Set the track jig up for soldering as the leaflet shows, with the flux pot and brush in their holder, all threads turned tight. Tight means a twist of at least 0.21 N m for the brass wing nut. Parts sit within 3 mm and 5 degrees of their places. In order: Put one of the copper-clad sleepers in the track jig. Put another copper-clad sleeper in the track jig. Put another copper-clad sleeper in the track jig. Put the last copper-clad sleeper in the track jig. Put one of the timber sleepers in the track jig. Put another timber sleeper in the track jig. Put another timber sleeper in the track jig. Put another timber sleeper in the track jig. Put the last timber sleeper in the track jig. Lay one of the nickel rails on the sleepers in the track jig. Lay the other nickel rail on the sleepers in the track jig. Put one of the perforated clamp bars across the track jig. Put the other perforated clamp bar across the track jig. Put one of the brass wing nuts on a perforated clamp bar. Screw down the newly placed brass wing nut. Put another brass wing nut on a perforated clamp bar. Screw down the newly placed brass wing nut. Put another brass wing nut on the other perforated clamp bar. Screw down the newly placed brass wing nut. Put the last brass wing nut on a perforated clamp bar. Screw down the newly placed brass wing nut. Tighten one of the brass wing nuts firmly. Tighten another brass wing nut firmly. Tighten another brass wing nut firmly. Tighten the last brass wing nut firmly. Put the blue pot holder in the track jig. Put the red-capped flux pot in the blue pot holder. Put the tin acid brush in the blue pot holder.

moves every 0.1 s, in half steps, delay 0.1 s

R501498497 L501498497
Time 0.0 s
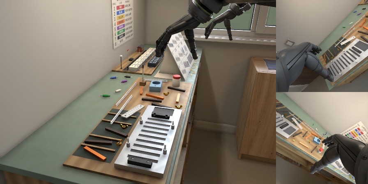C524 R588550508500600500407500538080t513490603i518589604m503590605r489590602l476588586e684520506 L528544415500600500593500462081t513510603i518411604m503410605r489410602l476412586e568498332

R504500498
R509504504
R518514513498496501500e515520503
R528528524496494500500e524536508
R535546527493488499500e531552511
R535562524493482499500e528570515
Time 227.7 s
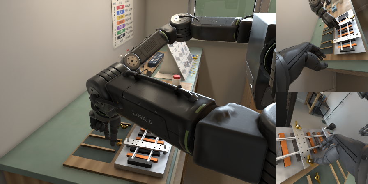C524 R503611439500600500531500405036t513515605i520564605m505564605r492534555l482533550e547540503 L484585372500600500530500405016t513475605i520447605m505447605r491466555l482467550e543539299

R510500539
R523500534t499496500
R534500524t501494500
R540500507t503493500
R541498489
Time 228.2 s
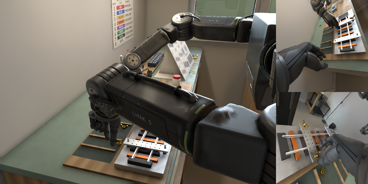C524 R504611446500600500531500405034t509517604i520564605m505564605r492534555l482533550e550539507 L484585372500600500530500405016t513475605i520447605m505447605r491466555l482467550e543539299

R531498471t505497501
R518496466t506500501
R506482473t505503501
R495470485t504507500e493482490 Le496502502
R477470488t502509500
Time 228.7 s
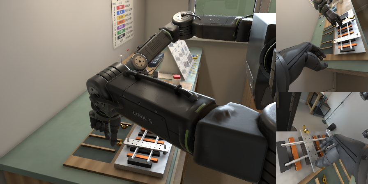C524 R509611442500600501531501405045t514507605i520564605m505564605r492534555l482533550e550538508 L484585372500600500530500405016t513475605i520447605m505447605r491466555l482467550e543539299

R459484485t500509499
R460510489t498504500
R474528500t497501500
R487526521t497499500
R494516537
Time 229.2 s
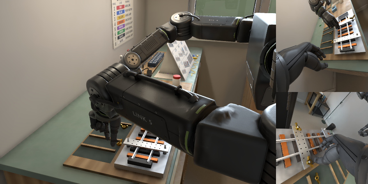C524 R503609439501600500531500405036t515516605i520564605m505564605r492534555l482533550e547539503 L484585372500600500530500405016t513475605i520447605m505447605r491466555l482467550e543539299

R510504544e515500524
R526502541e521490533
R541500524t500494501
R547500504t503494501
R539500479t505495501
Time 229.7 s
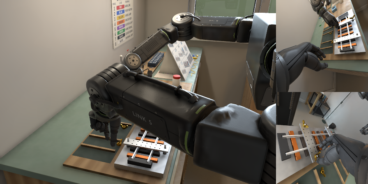C524 R505611445500600500531500405034t509517604i520564605m505564605r492534555l482533550e550539507 L484585372500600500530500405016t513475605i520447605m505447605r491466555l482467550e543539299

R527496462t506498500
R513482468t506502500
R498468481t505505500
R477470486t503508500e487492480
R459484485t500508499e479502466
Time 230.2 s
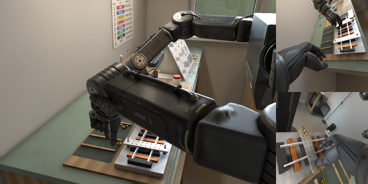C524 R509610441500600501531501405043t515508605i520564605m505564605r492534555l482533550e550537508 L484585372500600500530500405016t513475605i520447605m505447605r491466555l482467550e543539299

R461510491t498504500e478514464
R474528500t497501500
R485526520
R494516537
R510504544
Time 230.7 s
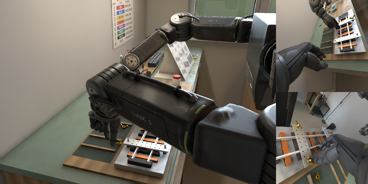C524 R502611440501600500531500405036t513515605i520564605m505564605r492534555l482533550e547539503 L484585372500600500530500405016t513475605i520447605m505447605r491466555l482467550e543539299

R526502541
R541502524t500494500
R547500504t503493501
R541500478t505494501e503488507
R527496462t507498501e493488488
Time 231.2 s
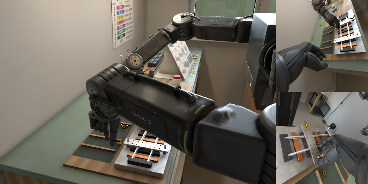C524 R506612446500600500531500405037t508514604i520564605m505564605r492534555l482533550e551539509 L484585372500600500530499405016t513475605i520447605m505447605r491466555l482467550e543539299

R513482468
R498468481t505505500
R475470487t502507499
R459484485t500508499
R460510489t498504500
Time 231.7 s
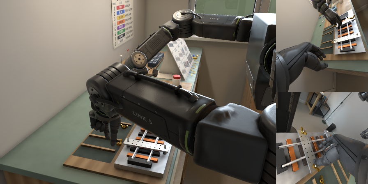C524 R509609441500600501531501405042t516510605i520564605m505564605r492534555l482533550e549536507 L484585372500600500530500405016t513475605i520447605m505447605r491466555l482467550e543539299

R474528500t497501500
R486526517
R495516533e506512508
R506504539e510500518
R517502539e515494524
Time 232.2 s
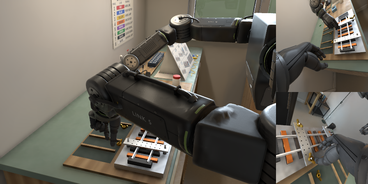C524 R502611441501600500531500405035t513517604i520564605m505564605r492534555l482533550e547540503 L484585372500600500530500405016t513475605i520447605m505447605r491466555l482467550e543539299

R530502529t500495501e519490529
R539500516t502494501
R542500497t503494501
R538496482t505496501
R524482479t506499500
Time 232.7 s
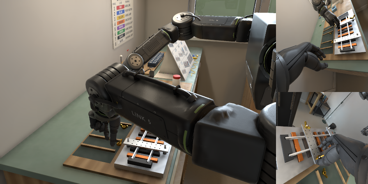C524 R507612446500600500531500405039t509513604i520564605m505564605r492534555l482533550e551538509 L484585372500600500530499405016t513475605i520447605m505447605r491466555l482467550e543539299

R506468484t506503500
R478470479t505506500
R459480470t502507500e473502457
R462494473t499504500e476506460
R478498484t497502500e484506474
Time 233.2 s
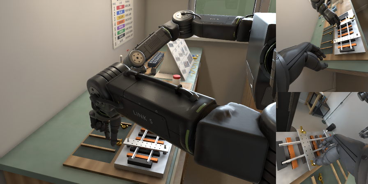C524 R506608441500600501531500405038t516513605i520564605m505564605r492534555l482533550e549537506 L484585372500600500530500405016t513475605i520447605m505447605r491466555l482467550e543539299

Re493504488
hold
hold
hold
R499482503498504501500
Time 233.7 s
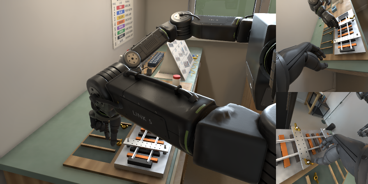C524 R503608439500600500531500405036t513515605i520564605m505564605r492534555l482533550e547537503 L484585372500600500530500405016t513475605i520447605m505447605r491466555l482467550e543539299

R493468505498510501500t500503500i500497500m500498500
R481464512500526500500t500506500i500495500m500495500
R469474518500542500500i500495500e507478510
R458492523500558500500t500505500i500495500m501495500e507482510
R448510527500568500500t500504499i500498500m500499500e506488508
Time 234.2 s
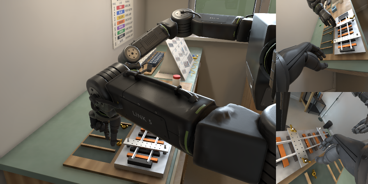C524 R500603440500600500519500402027t513520605i520560605m505560605r492534555l482533550e548534505 L484585372500600500530500405016t513475605i520447605m505447605r491466555l482467550e543539299

R447528529501572502500t501513496i499494498m500495498r500500499l500500499e506496508
R447540529501570502500t500502500i500498500m500499500r500499500l500500501e502512506
R458552523499558503500t500507498i499496499m500496499r500500499l500500499
R470558517499542503500t499494502i500502501m500500501r500500501l500500501
R482550510499526503500
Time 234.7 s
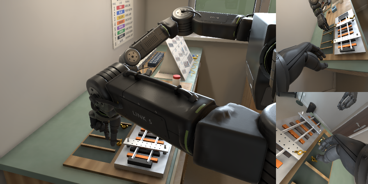C524 R490607445501600501476501403015t513527603i520555605m505556604r492534555l482533550e549534506 L484585372500600500530500405016t513475605i520447605m505447605r491466555l482467550e543539299

R493536505
Rt500497500
R503508501
hold
hold
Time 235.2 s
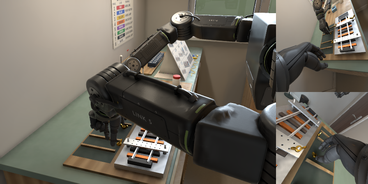C524 R487616446500600500461500408021t512523605i519556605m505556605r492534556l482533550e549538506 L484585372500600500530500405016t513475605i520447605m505447605r491466555l482467550e543539299

hold
R503506501
R503514501
R503524501
R503530501
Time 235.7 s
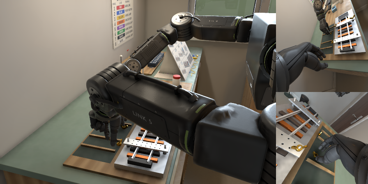C524 R487617446500600500461500408021t512522604i519556605m505556605r492534556l482533551e549539506 L484585372500600500530500405016t513475605i520447605m505447605r491466555l482467550e543539299

R503526501
R504518500
R502510499500500500500
hold
R501500497
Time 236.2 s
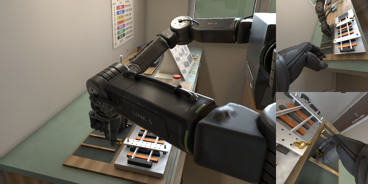C524 R487622446500600500461500408021t513522604i519556605m505556605r492534556l482533551e548543505 L484585372500600500530500405016t513475605i520447605m505447605r491466555l482467550e543539299

hold
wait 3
R503500503
hold
R503502503t500503500i500497500m500498500
R503502503t500505500i500495500m500495500
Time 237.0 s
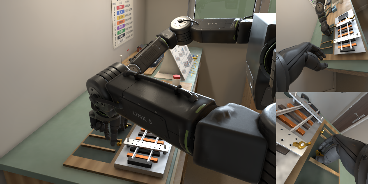C524 R487622446500600500461500408021t513522604i519556605m505556605r492534556l482533551e548543504 L484585372500600500530500405016t513475605i520447605m505447605r491466555l482467550e543539299

Ri500495500
Rt500504500i500495500m500495500
Rt500504500i500495500m500495500
Rt500504500
Rt500502499i500498499m500500499
